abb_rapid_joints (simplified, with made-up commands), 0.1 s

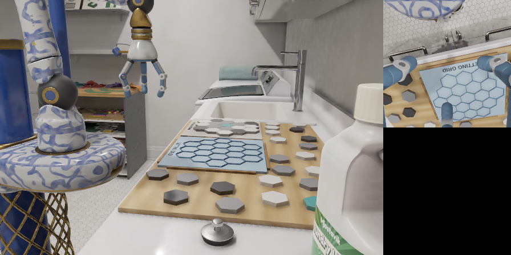R joints -22 -16 0 127 0 70 -38, 299 95 204, 0 1 -100, 51 86 1, 88, tips 0 -52 146, 45 26 147, -45 26 147. Torso joints 586. Base. Camera 790 -725 328, -37 90 -24, 92 38 0
MoveAbsJ [-21.6,-16.5,-0.2,126.6,0.3,69.6,-38.4], v10, fine, tool0;
g_MoveTo 87.7;
Set_thumb [0.0,-51.8,146.4];
Set_index [44.9,25.9,146.9];
Set_middle [-44.9,25.9,146.9];
Set_torso [586.3];
Set_base [0.0,0.0,0.0];

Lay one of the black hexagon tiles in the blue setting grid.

MoveAbsJ [-21.6,-16.4,-0.2,126.5,0.4,69.6,-38.3], v200, fine, tool0;
Set_thumb [0.0,-52.4,146.1];
Set_index [44.8,25.7,147.1];
Set_middle [-44.9,25.7,147.1];
Set_base [40.7,-34.3,5.2];
